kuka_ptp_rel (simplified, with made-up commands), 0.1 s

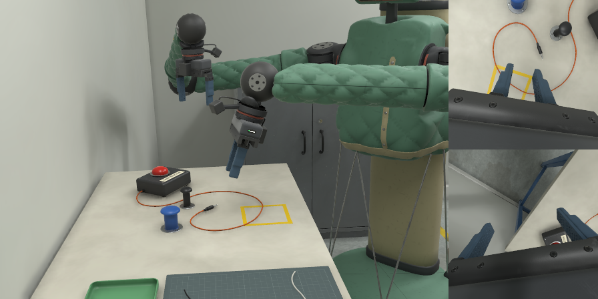R joints 76 58 -53 117 94 -116 57, 662 -329 197, 0 0 -100, 0 100 0, 110. L joints 95 31 -90 91 -93 75 23, 897 34 111, 26 -20 -94, -62 -79 0, 34. Torso joints 495. Camera 1695 779 486, -69 -67 -29, -68 73 -4

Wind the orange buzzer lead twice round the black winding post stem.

L: PTP_REL {A1 -0.20, A2 -1.60, A3 -1.00, A4 0.32, A5 -4.01, A6 0.23, A7 10.16}
